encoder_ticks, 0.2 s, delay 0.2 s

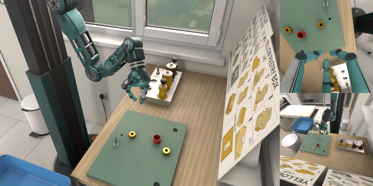R joints -2 15 124 -29 -106 -149, 452 -33 183, 0 1 -100, -71 70 1, 23, tips 0 -20 152, 17 10 152, -17 10 152. Torso joints 780. Base. Camera 793 -720 810, -35 71 -61, 90 44 -1
2021,2213,3454,1724,841,354,23,0,-20,152,17,10,152,-17,10,152,780,0,0,2048

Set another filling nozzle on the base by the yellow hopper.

2221,2189,3467,1817,899,246,23,0,-20,152,17,10,152,-18,10,152,780,0,0,2048
